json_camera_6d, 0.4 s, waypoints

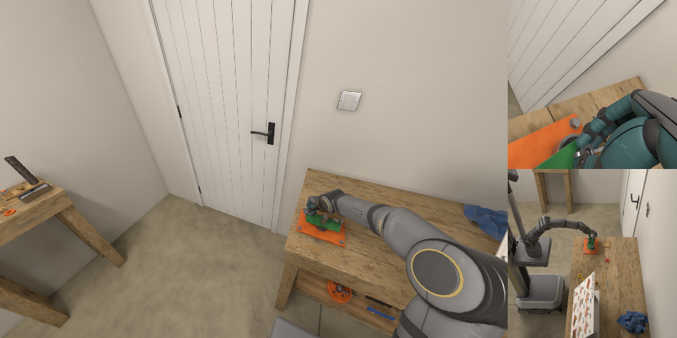R 245 188 732, 0 80 60, 3 -60 80, 7, tips 10 28 103, 19 44 103, 5 52 105. Base. Camera 644, 0 -80 -60
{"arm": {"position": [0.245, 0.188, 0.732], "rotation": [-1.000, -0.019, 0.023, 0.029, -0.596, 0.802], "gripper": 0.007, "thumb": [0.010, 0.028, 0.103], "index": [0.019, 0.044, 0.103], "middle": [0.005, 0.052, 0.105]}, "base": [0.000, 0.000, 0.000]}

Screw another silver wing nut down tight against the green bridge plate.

{"arm": {"position": [0.247, 0.186, 0.734], "rotation": [-0.875, -0.292, 0.387, 0.485, -0.521, 0.702], "gripper": 0.000, "thumb": [0.015, 0.045, 0.097], "index": [0.019, 0.042, 0.103], "middle": [0.005, 0.043, 0.101]}, "base": [0.000, 0.000, 0.000]}
